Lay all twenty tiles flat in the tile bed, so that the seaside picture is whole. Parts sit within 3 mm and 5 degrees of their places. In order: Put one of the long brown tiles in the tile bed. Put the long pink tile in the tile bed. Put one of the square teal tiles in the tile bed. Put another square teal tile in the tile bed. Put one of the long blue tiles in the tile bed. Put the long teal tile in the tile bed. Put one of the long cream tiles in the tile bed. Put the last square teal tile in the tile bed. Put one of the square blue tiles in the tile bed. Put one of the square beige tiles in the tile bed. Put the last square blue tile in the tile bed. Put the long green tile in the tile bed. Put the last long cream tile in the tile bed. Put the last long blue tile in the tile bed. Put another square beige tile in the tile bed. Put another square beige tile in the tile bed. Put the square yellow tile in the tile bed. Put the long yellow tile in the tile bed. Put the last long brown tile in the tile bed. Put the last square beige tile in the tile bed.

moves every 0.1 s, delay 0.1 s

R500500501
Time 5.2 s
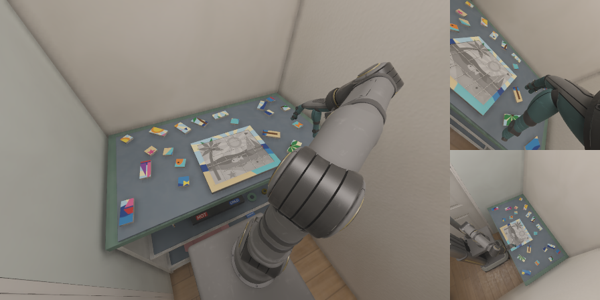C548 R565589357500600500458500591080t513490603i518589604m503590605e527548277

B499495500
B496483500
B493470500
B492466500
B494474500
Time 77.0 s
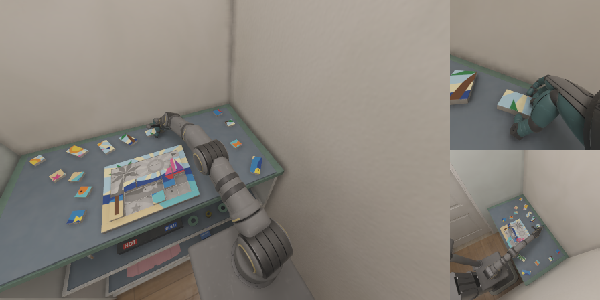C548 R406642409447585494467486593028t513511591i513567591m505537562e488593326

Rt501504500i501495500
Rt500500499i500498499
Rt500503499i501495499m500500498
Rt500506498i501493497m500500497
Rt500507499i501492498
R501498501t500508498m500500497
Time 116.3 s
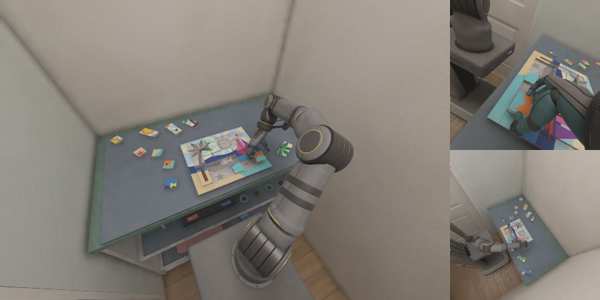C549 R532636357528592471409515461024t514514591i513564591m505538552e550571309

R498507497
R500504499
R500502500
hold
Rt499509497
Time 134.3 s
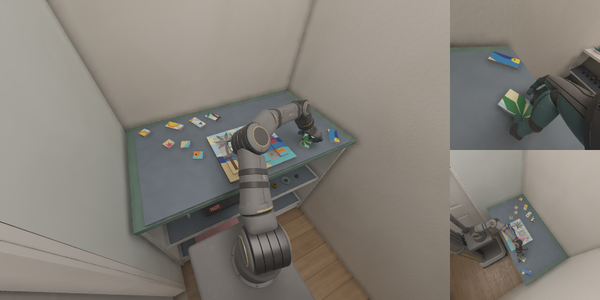C548 R600638393509592539583515447030t513510591i513569592m505537562e518582331

R500513499
R500509500
R500504500
hold
hold
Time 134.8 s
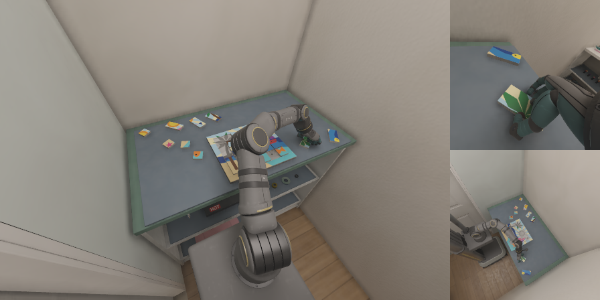C548 R600642393509592539583515447030t513510591i513569592m505537562e518583332

hold
Rt500503500i500497500
Rt500505500i500495500
Rt500506500i500495500
Rt501504500i501495500
Rt501500500i500499500
Rt500501499i500496499
Rt500505499i501494498m500500497
Rt500508498i501492497
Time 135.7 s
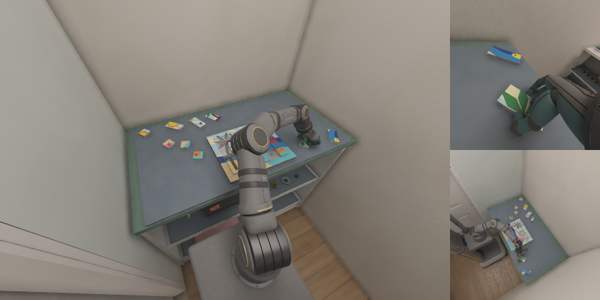C548 R600642393509592539583515447024t513513591i513564592m505537562e518583332

R500499501
R500492501t501509498i501492498m500500497
R499484500499499500500
R496472500500497500500m500500497
R490466500500492500500m500500497
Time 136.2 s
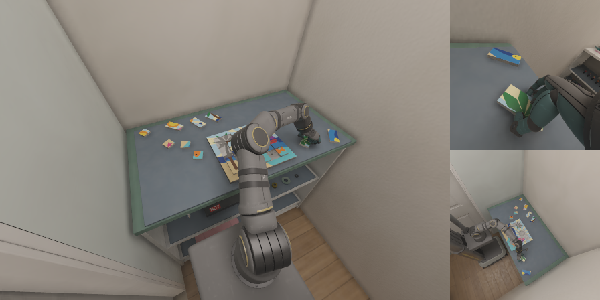C548 R600640393509592539583515447024t513514591i513563592m505537558e518583331

R476471500500483500500
R463483499500472500500
R451495500500464500500m500501498
R446499500500460500500
R444500500500458500500
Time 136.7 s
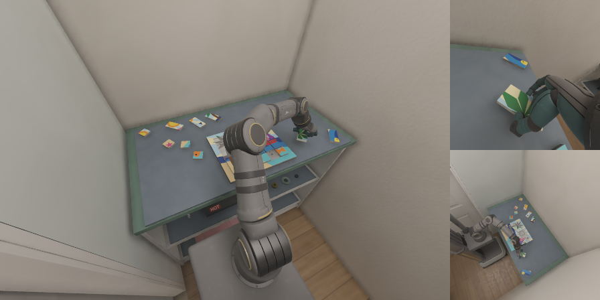C548 R589631393497592540595515473024t513514591i513563592m505537554e512570322

R443500500500458500500
R444500500500458500500
R444500501499458501500
R443499502499457501500
R443498502500457501500
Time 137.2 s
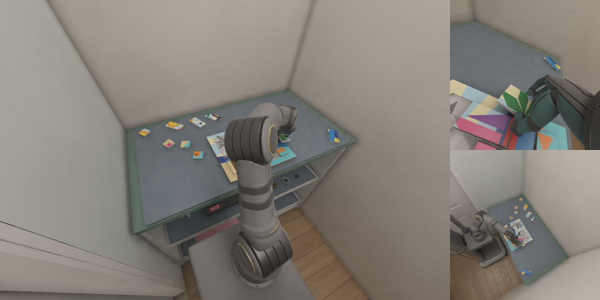C548 R564631393475592530593515534024t513514591i513563592m505538553e514556305

R443498502500457501500
R443498502500458501500
R443499502500458501500
R442499503500458501500
R442500503500457501500
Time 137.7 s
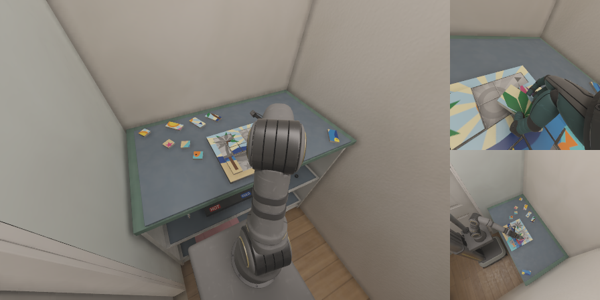C548 R541631393462592511560515579024t513514591i513563592m505538553e522551298

R442500503500457501500
R441500502500457501500
R441501502500458502500
R443503502499459501500
R448506502499463501500
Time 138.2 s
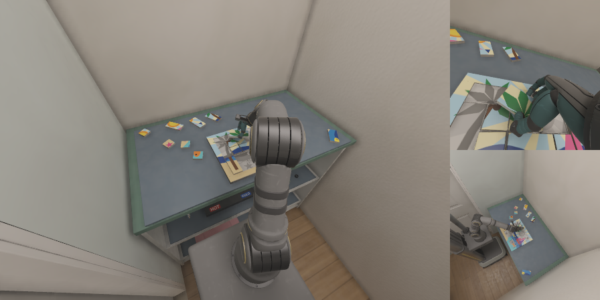C548 R513631392464592484494515599024t513514591i513563592m505538553e523554303

R461508502499472501500
R474509501500482501500
R488508501500491501500
R496507500
R500505500
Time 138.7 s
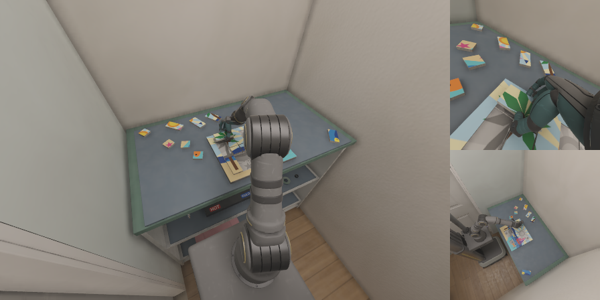C548 R497634392472591471457515589024t513514591i513563592m505538553e522559311

hold
hold
hold
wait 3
R500501500
R500503500500499500500
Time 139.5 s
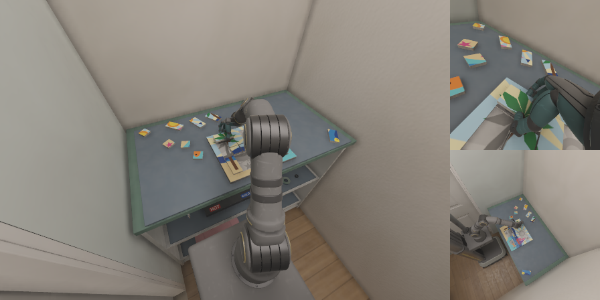C548 R497636392472591470456515589024t513514591i513563592m505538553e522559312

R500506500
R500508501500499499500
R500507501
R500505501t499509498
hold
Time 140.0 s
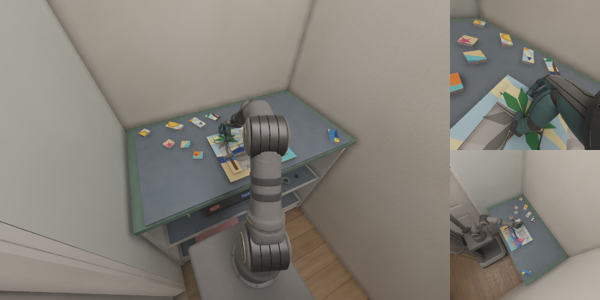C548 R497639392473591470455516588024t513514591i513563592m505538553e522560313

hold
hold
Rt501507498i501494498
Rt500502500i500498500
Rt500499500i500501500
Rt499498500
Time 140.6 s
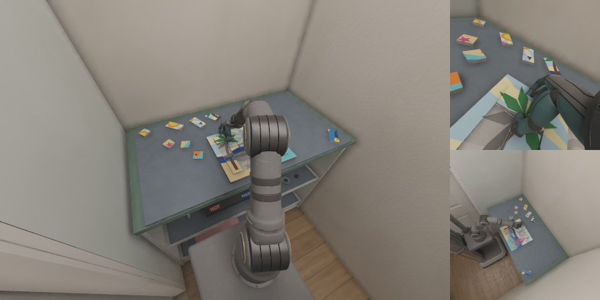C548 R497639392473592470455516588024t512514591i513564592m505538553e522560314

Rt499498500i500502500
Rt498497500i499505500m500500501
Rt500498500m500499504
Rm500498506
R500499500t502500500m500499506
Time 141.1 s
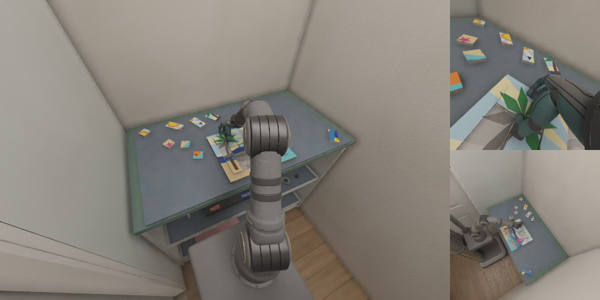C548 R497639393473592470455516588030t511510591i513568592m505537554e522560314

R500495500t502500499m500500505
R500489500
R497481503501503500500
R492477508500508500500m500500501
R480482520500519500500
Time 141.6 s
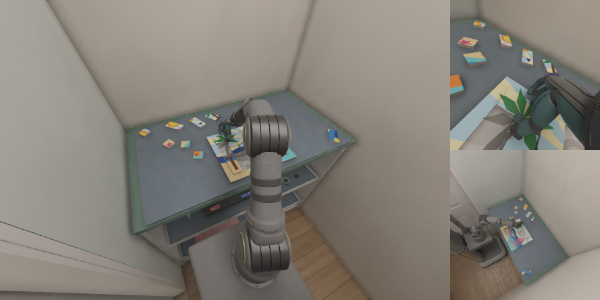C548 R497636393473592470456516588030t513510591i513569592m505536561e522559312

R469490532500530500500
R460497541500539500500
R455499545501544500500e453517508
R453500547501546501500
R452501547502546500500
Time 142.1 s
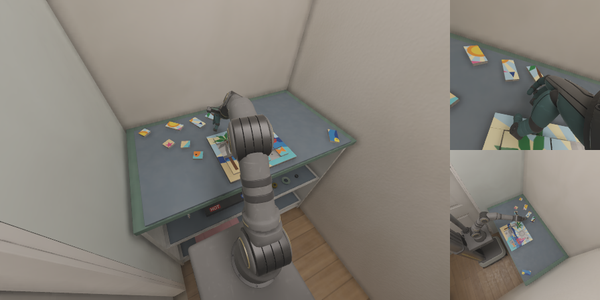C548 R484631406463592484497516599030t513510591i513569592m505536562e511562313

R453502545502544500500
R456505542502541500500
R465510531502531500500
R476514520501521499500
R488514509
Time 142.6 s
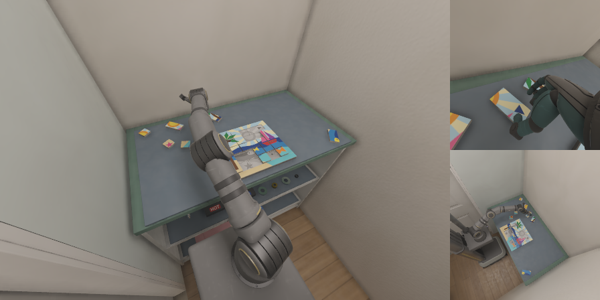C548 R465632425461592509555515582030t513510591i513569592m505536562e491583322

R496511504500505500500
R500507501
hold
hold
hold
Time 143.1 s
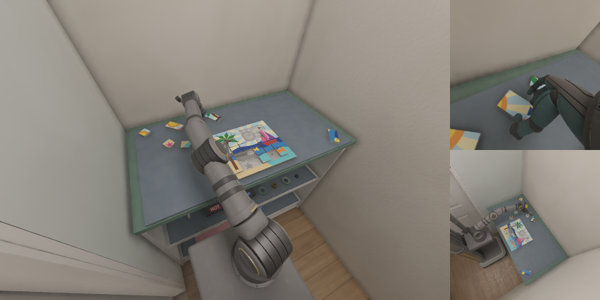C548 R464639429462592513563515576030t513510591i513569592m505536562e492593326

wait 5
R502499500
hold
hold
hold
R501502500
R501506500500499500500
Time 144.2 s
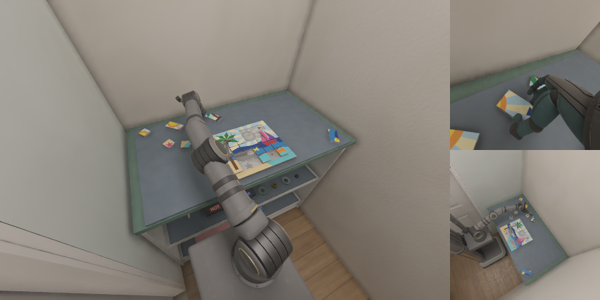C548 R464638429462592513563515576030t513510591i513569592m505536562e492593326

R501511500
R501515500
R502513500
R501509500
R501504500
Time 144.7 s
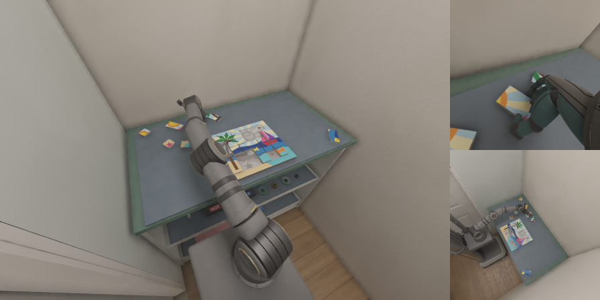C548 R464643429462592513562515577030t513510591i513569592m505536562e491593326

hold
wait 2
Rt500502500i500498500
Rt500505500i501493500
Ri501491500
Rt501504500i501495500
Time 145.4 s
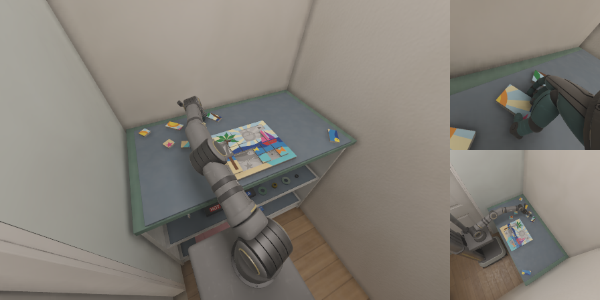C548 R464644429462592513562515577027t513512591i513567592m505536562e491593326

Rt500500499i500499499
Rt500503499i500496498m500500499
Rt500507499i501493498m500500497
Rt500508499i501493498
R501498500i501492498m500500497
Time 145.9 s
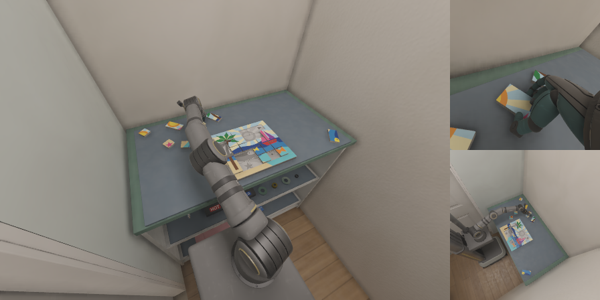C548 R464644429462592513562515577024t513513591i513563591m505536561e491593326

R500492500t500509498m500500497
R501483500t501509498
R506472499500498500500m500500497
R514465498500494500500
R532471495500487500500
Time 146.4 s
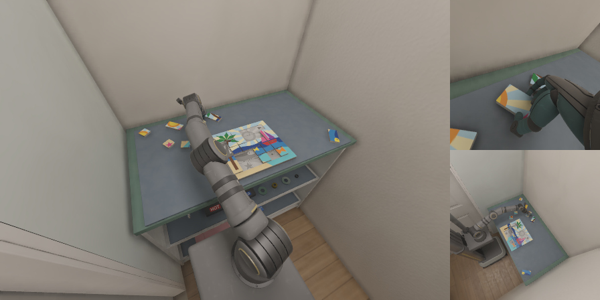C548 R465640429462592513562515577024t513513591i513563592m505536556e491592326

R549483491500480500500m500500498
R563494488500474500500
R569499486500471500500
R571499485500469500500m500501499
R572499485500469500500
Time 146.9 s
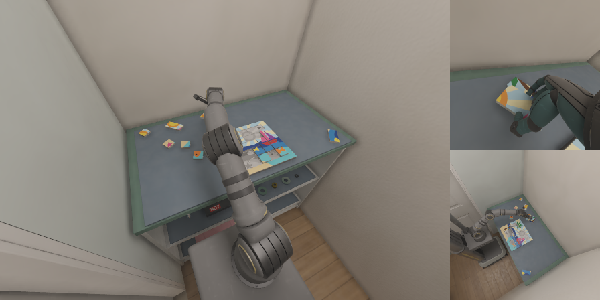C548 R483631424460592501537515592024t513513591i513563592m505536554e502573321

R572499486500469500500
R572499486500469500500
R571499487500469500500e545511511
R571500486500469500500e543519514
R568503487500470500500
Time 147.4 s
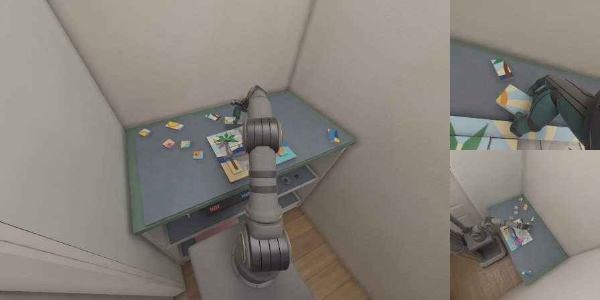C548 R511631418463592485497515599024t513513591i513563592m505537553e524569323

R563506487500473501500
R548509490500479501500
R531510493500487500500
R514509497500493500500
R505507499
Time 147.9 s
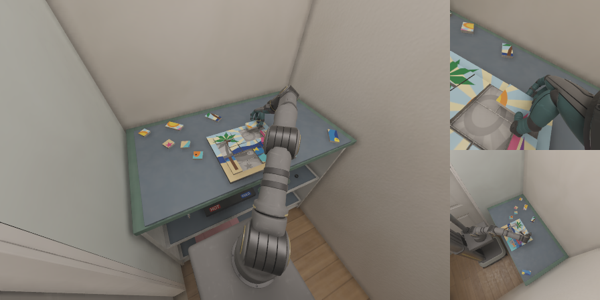C548 R538634412471591472458514590024t513513591i513563592m505537553e539581329

R501505500
hold
hold
hold
hold
hold
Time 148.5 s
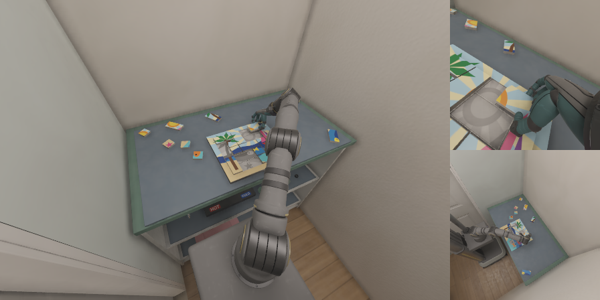C548 R540636411472591471456514588024t513513591i513563592m505537553e541583330

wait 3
R499499500
hold
hold
R499501500
R500503500
R500506500500501500500
R500507500
R500506500
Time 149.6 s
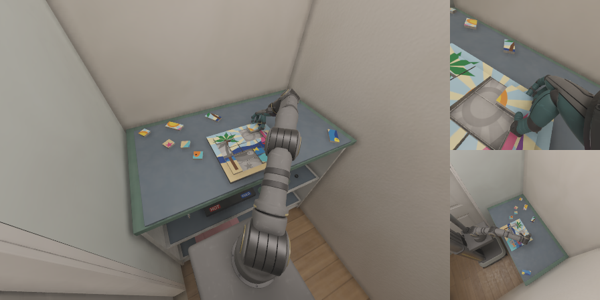C548 R539637411471591471456514589024t513513591i513563592m505537553e541583330

R499504500
hold
R500501500
hold
hold
hold
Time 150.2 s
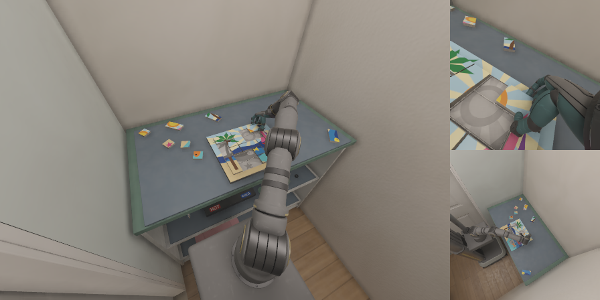C548 R539639411471591471457514589024t513513591i513563592m505537553e540583330

Rt501507498i501494499
Rt500502500i500498500
Rt500499500i500501500
Rt500498500i500501500
Rt500498500i500502500
Rt499497500i500503500
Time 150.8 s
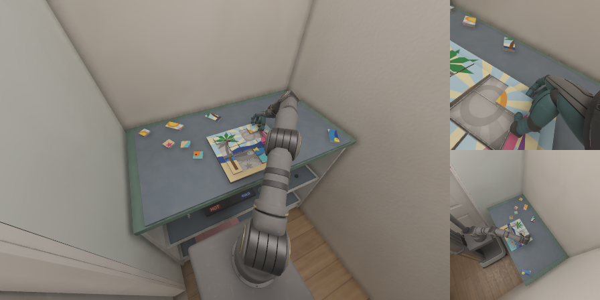C548 R539639411471591471457514589025t513513591i513564592m505537553e541583330

Ri499504500m500499503
Rm500500505
Rm500500505
Rt501500499i500501499m500500505
R500499500m500500504
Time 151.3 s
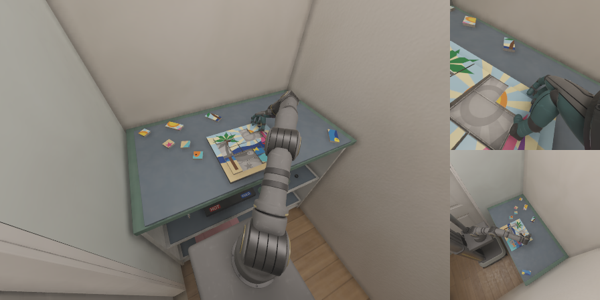C548 R539639412471591471457514589030t512510591i513568592m505537557e541583330

R500495500m500500503
R500489500m500500502
R505481500500503500500
R512477498501508500500
R530481496502519502500
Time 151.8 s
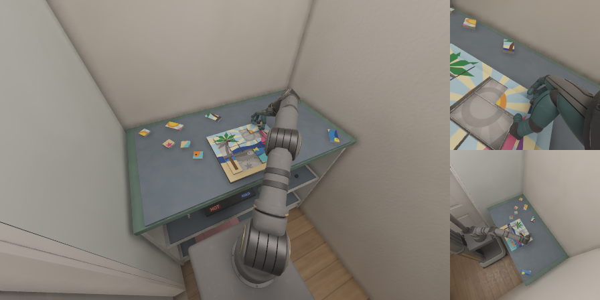C548 R540636412471591471457514589030t513510591i513569591m505537562e541583329

R546489494503530503500
R561496492505540504500
R566499491506544503500
R569500489506546502500
R568500490506546501500
